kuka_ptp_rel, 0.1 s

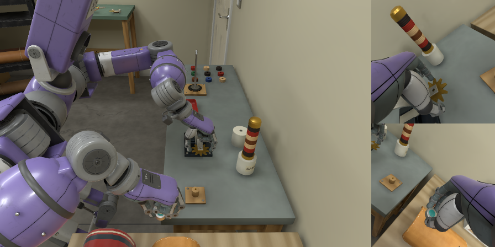R joints 147 95 -89 133 -94 77 -149, 412 -324 149, 0 0 -100, 99 14 0, 17, tips 15 31 124, 25 62 125, 6 63 125, -10 43 55. L joints 129 19 -91 109 58 -89 90, 524 -36 77, 0 0 -100, -100 0 0, 36, tips 15 -11 124, 15 -82 125, 6 -43 73, -10 -40 65. Torso joints 316. Base. Camera 450 -661 629, 3 81 -59, 100 -2 2

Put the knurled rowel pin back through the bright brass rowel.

R: GRIP(1.9)
L: GRIP(35.2)
L: SET_middle({middle_x 0.0, middle_y 0.2, middle_z 1.4})
